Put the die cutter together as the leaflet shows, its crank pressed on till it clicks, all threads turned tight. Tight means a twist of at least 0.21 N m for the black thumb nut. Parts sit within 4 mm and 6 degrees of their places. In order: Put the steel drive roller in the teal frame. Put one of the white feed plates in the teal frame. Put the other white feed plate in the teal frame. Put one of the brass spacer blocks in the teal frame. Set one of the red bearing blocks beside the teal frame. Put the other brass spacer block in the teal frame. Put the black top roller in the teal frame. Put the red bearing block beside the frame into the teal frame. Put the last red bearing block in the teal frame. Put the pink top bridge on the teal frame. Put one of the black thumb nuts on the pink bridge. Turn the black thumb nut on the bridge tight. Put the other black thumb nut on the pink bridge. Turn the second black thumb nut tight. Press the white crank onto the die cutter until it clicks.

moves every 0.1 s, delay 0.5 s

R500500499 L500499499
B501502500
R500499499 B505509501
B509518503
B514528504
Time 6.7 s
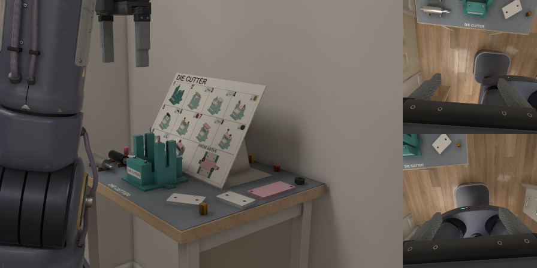C514 R464520454500600500562500422110e463467376 L415523514500600500562500422110e356472463

B519536505
B523543506
B526550508
B528555508
B530560509
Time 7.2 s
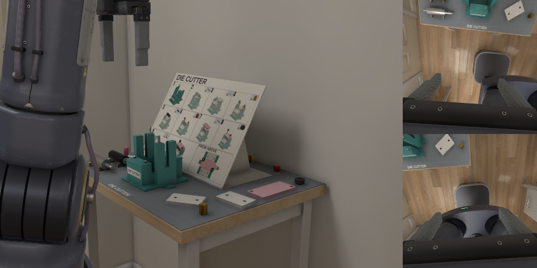C514 R463520459500600500563500422110e463467380 L414523519500600500562500422110e355472467

B531562509
B533564510
B533563509
B531561509
B529558508
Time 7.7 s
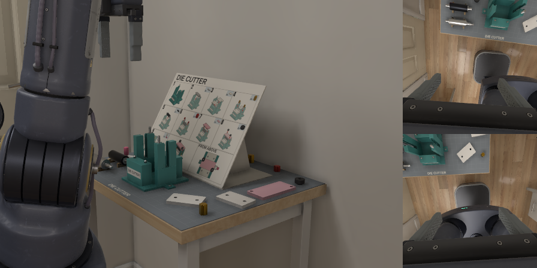C514 R456520488500600500564500424110e458467407 L405523547500600500564500423110e349472491

B528555508
B524547507
B521541506
B518534505
B513525504
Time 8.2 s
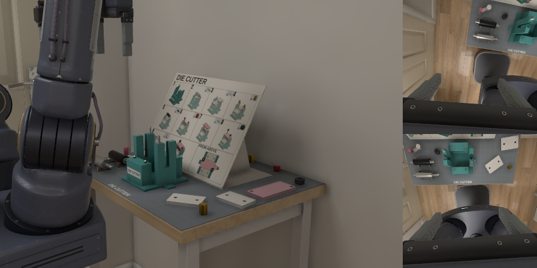C514 R445520526500600500567500426110e451467444 L393523583500600500567500426110e339472525

B508515502
B504507501
hold
hold
hold
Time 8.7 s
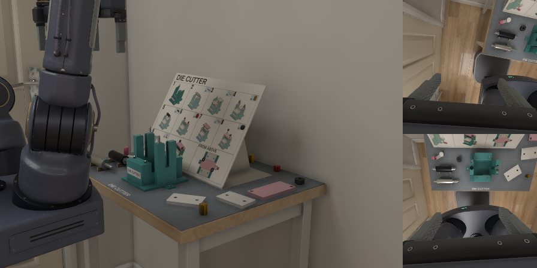C514 R437520551500600500569500427110e444467471 L383523607500600500568500427110e330472549

R499500500 L499500500
hold
hold
hold
R506505496 L503506496500504500500
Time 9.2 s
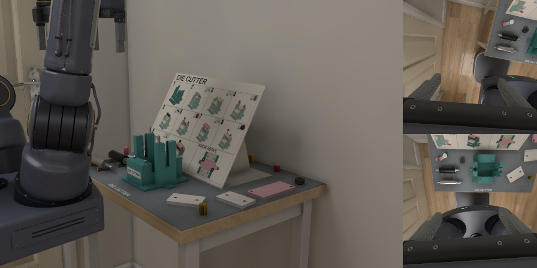C514 R437520554500600500569500428110e443467476 L383523609500600500569500427110e329472553

R513511493 L508513493500510500460
R523520488 L514524489500517500460
R531528484 L520534485500524500460
R538535481 L525544481500530500500
R541537480 L528549479500534500460
R543538479500499500500 L529552478500535499463
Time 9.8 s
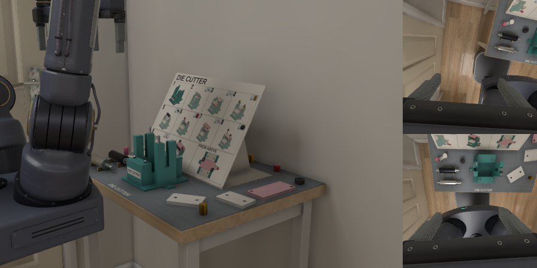C514 R437521554500600500569500428110e443467476 L383524609500600500567500426110e329472553

R543538479 L529552478500536499500
R543539478 L530552478500537499500
R543539479 L530552478501536499500
R543539479 L529552478501536499500
R543539479 L528551479500535500500
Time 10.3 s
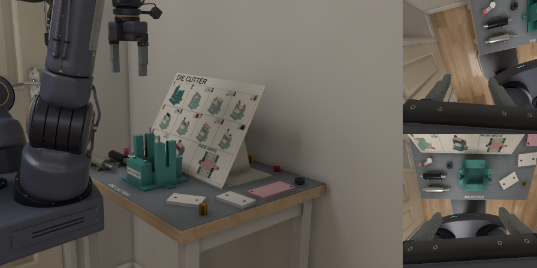C514 R454536546500600500569500428110e447468469 L394543602499600500528500404070e331472558

R543539478 L527549480500533500500
R543539479 L524546482500529499500
R542538479500499499500 L519538485500523499500
R543539479 L514532488500518499500
R542538480 L509522493500511499500
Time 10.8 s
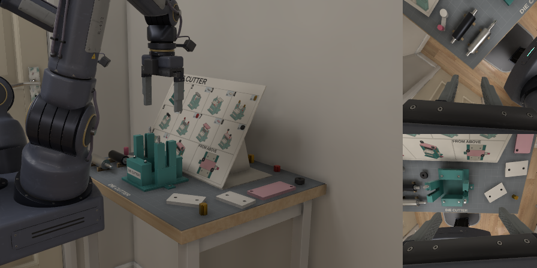C514 R476556535499600500570500428110e451469467 L409571591500600500465500407043e345471570

R540538480 L504514497500506500500
R536537482 L501506499
R534537484 L500502499
R526533488
R517529491
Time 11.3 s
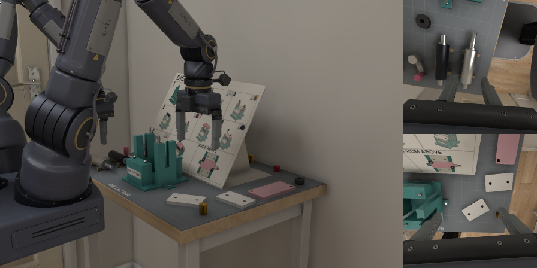C514 R499577524500600500570500429110e459471476 L420593582500600500425500434043e368476584

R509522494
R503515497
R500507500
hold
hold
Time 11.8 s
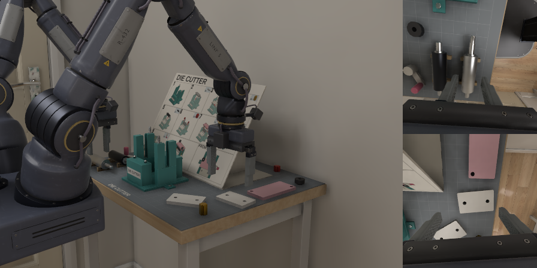C514 R517597516500600500570500429110e474480486 L422597581500600500422500438043e373477586

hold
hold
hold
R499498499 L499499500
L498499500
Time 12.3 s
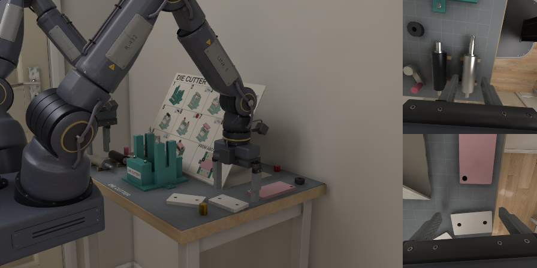C514 R520604514500600500570500429110e479484488 L422597581500600500422500438043e373477585

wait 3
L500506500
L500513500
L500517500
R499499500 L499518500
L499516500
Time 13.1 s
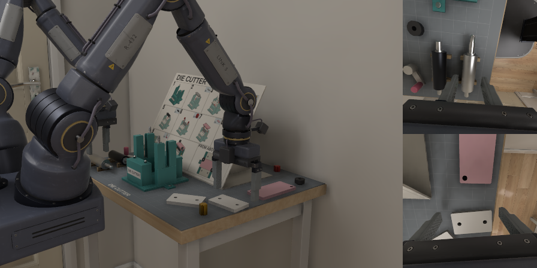C514 R520604514500600500570500429110e479484488 L421597581500600500422500438043e372477585

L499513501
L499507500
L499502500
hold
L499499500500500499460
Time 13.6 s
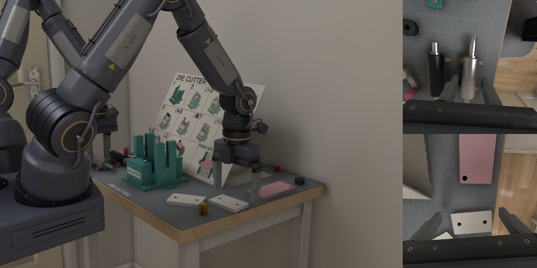C514 R520604514500600500570500429110e479484488 L422603582500600500422500438043e378480588

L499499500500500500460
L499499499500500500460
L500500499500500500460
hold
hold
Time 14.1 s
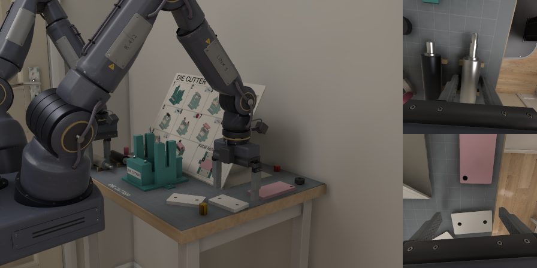C514 R520604514500600500570500429110e478484488 L421607582500600500422500438043e382481589

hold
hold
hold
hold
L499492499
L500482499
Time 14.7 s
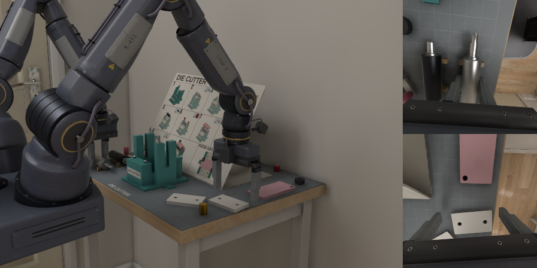C514 R520604514500600500570500429110e478484488 L421607582500600500422500438029e381481589

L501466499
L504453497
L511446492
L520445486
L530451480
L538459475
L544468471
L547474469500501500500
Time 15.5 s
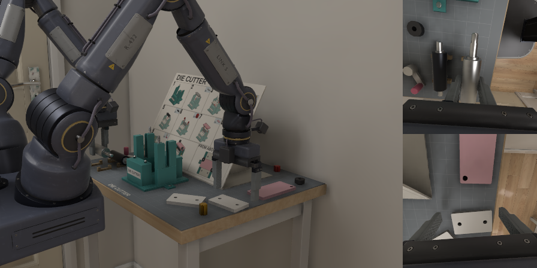C514 R520604514500600500570500429110e478484488 L422595581500600500422500438029e371477585

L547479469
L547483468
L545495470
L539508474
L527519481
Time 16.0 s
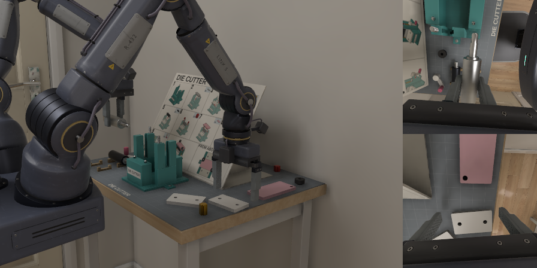C514 R520604514500600500570500429110e478484488 L438572571500600500422500438029e372474579

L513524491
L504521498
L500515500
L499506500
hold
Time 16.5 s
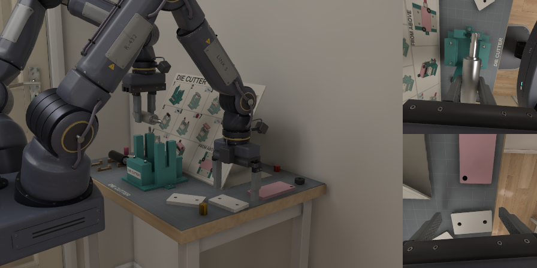C514 R520604514500600500570500429110e478484488 L460567556499600500421499438029e393479575

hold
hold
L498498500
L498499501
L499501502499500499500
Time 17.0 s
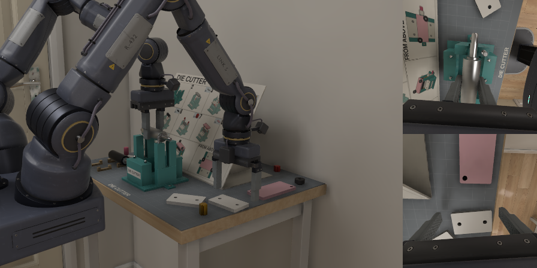C514 R520604514500600500570500429110e478484488 L466578552499600500421500438029e401483575

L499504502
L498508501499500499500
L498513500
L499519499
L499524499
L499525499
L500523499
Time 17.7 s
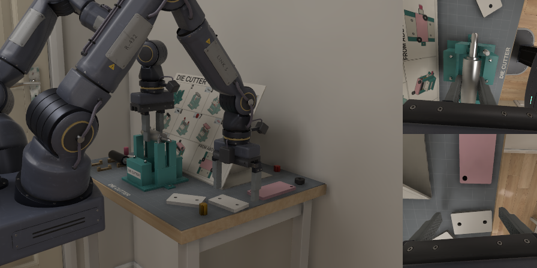C514 R520604514500600500570500429110e478484488 L466580553500600499421500438029e401483575

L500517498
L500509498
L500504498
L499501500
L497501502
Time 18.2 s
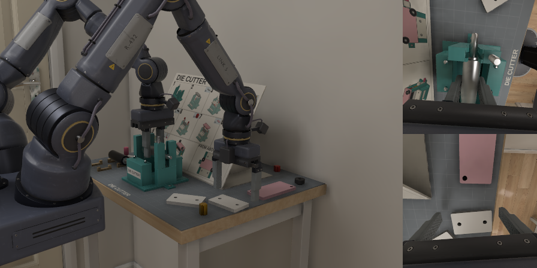C514 R520604514500600500570500429110e478484488 L466592553500600499421500439029e406486576

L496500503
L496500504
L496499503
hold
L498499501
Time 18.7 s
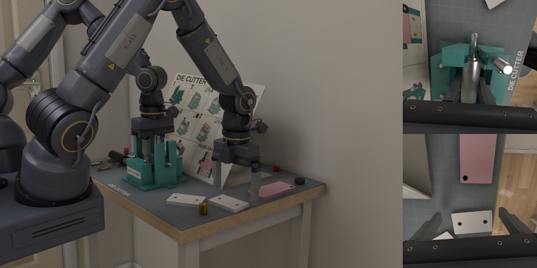C514 R520604514500600500570500429110e478484488 L466596553501600499421500439029e409489576

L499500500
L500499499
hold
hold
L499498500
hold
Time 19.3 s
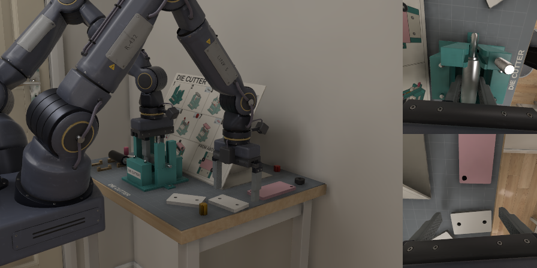C514 R520604514500600500570500429110e478484488 L466597553501600499421500439029e409489576

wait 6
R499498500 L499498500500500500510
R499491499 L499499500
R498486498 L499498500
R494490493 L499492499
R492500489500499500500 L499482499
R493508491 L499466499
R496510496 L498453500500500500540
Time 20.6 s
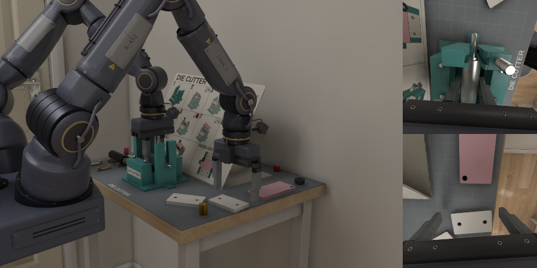C514 R520604514500600500570500429110e478483488 L466597553500600499421500438029e409489576

R498506499 L499442500
L499437501
R499499500 L498436506499500499500
L497440515
L496448531497499498500
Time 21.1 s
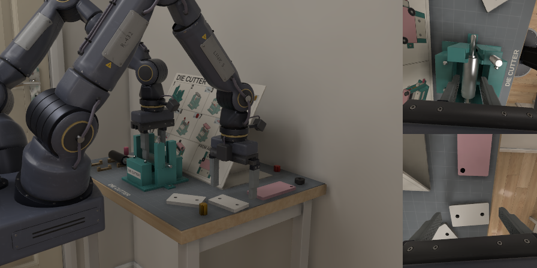C514 R518602511500600500571500429110e476481485 L466590553500600499421500438039e405486576

L494461546496499497500
L493478557495499496500
L493488562494499495500
L493495564494498495500
L493498563494498495500
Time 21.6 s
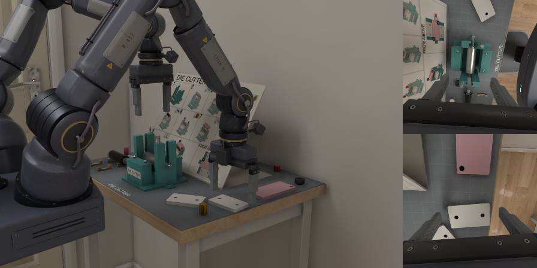C514 R517604510500600500571500429110e477482486 L466558556502600498421500438079e392478575

L493499563495498495500
L493499563495499495500
L493498563495499495500
L493498564495498495500
L493498563494498495500
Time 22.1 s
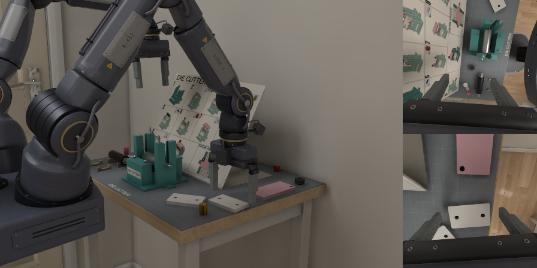C514 R518604511500600500571500429110e477482486 L463547584509599489423500437079e380478585

L493499563494498495500
L494504562495499494500
L494511558496499495500
L494523550496499496500
L496535539497499497500
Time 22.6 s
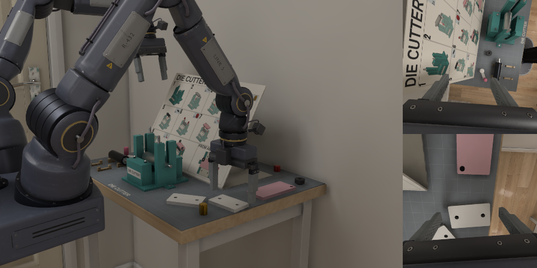C514 R517604511500600500571500429110e477482485 L461546617518596479424500435079e379486596

L498539524498499497500
L498536511
L499526502
L499516500
L500508499
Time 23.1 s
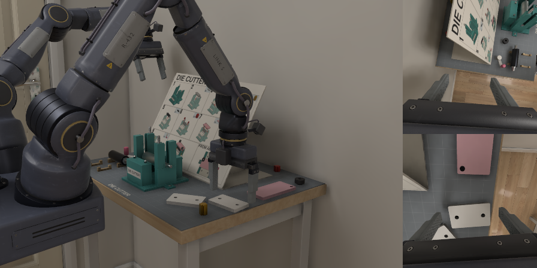C514 R517604511500600500571500429110e477482485 L458551647526592470426499433079e386504610

L499502499
hold
L499499499
R499500500
R499504500
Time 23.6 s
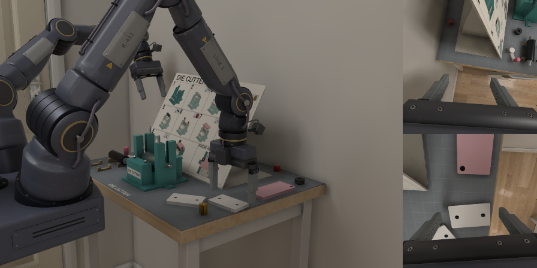C514 R517604511500600500571500429110e477482485 L457567654529590468426500433079e387512615

R499509500
R499510499
R499508499
R500505499
hold
hold
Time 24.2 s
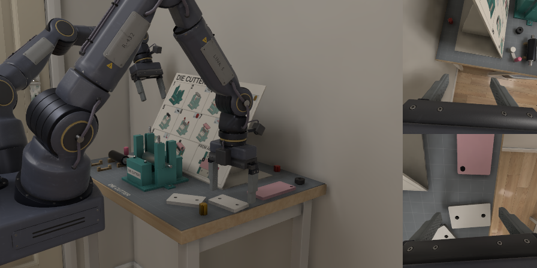C514 R517604511500600500571500429110e478482486 L457568654529591469426500433079e387512615

R499499499500500500460
R499499499500500500460
R499499500500500500460
R499499500500500500460
R499499499500500500460
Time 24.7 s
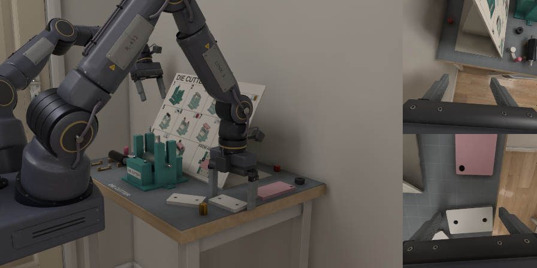C514 R517608511500600500571500429110e480484487 L457568654529591469426500433079e387512615

R500499499500500500490
R500499499501500500490
R500499500501500500490
R499499499500500500500
hold
hold
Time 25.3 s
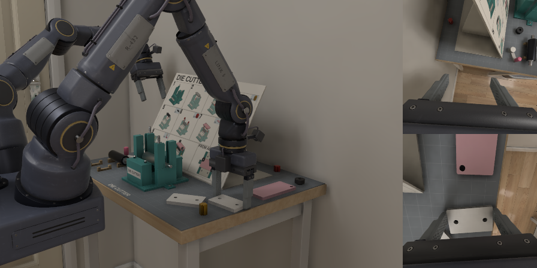C514 R517608511500600500571500429085e480484487 L457568654529591469426500433079e387512615

hold
hold
R499491500
R499480501
R495466505
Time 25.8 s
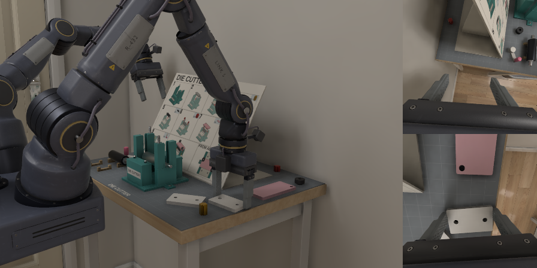C514 R517608511500600500571500429085e480484487 L457568654529591469426500433079e387512615

R490457512500501500500
R482453521500502500500
R476455529500502500500
R470460535500503500500
R466464540500503500500
R464466543500503501500
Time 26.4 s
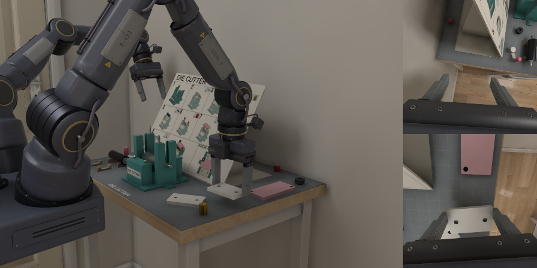C514 R516598512500600500571500429085e475481484 L457568654529591469426500433079e387512615

R464468544500503501500
R464469544500503500500
R463471544500503500500
R462482546501503500500
R463498544501503501500
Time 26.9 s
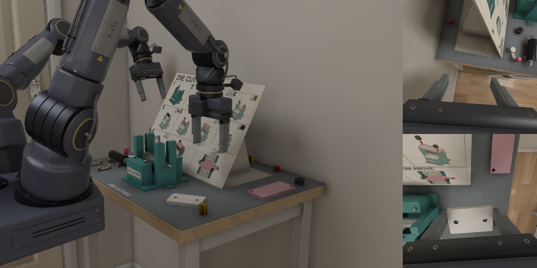C514 R502577530500600500567500426085e462473480 L457568654529591469426500433079e387512615

R472525532500502501500
R484544518500502500500
R494548506
R498541500501500500500
R500528498
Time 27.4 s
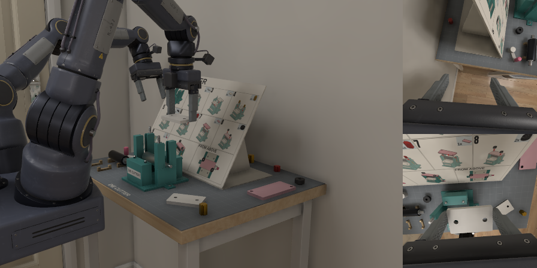C514 R484564554500600500563500422085e455471487 L457568654529591469426500433079e387512615

R500517499
R500509499
hold
hold
hold
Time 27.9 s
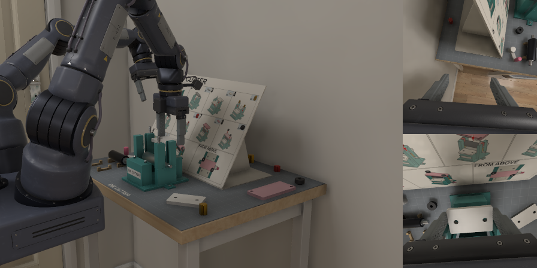C514 R477584561500600500561500421085e456476502 L457568654529591469426500433079e387512615

hold
hold
R501499498
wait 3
R500500499
R500502500
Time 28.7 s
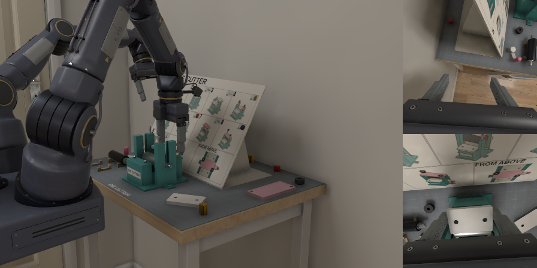C514 R477587561500600500562500421085e457477505 L457568654529591469426500433079e387512615

R501503500
R501504500
R500505499
R499505499
R499504499
R500504499
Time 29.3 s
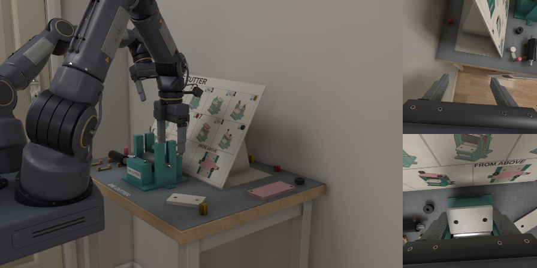C514 R478588561500600500562500421085e457478505 L457568654529591469426500433079e387512615

R500504499
hold
hold
R500499499
hold
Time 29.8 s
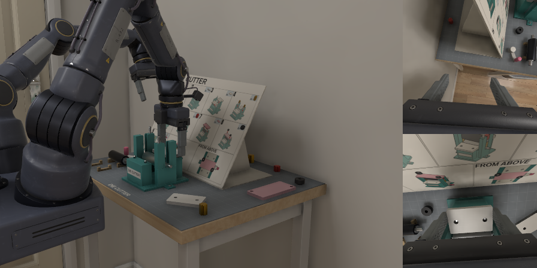C514 R478591561500600500562500421085e458479507 L457568654529591469426500433079e387512615

hold
hold
R500500499500500500512
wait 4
R499499498
R499496498
R499490499
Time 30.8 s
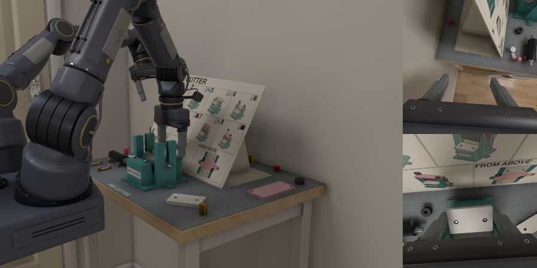C514 R478591561500600500561500421085e458479507 L457568654529591469426500433079e387512615

R500479498
R501464496500499500500
R502453489500496500511
R505448477500492500500
R509454463500487500500
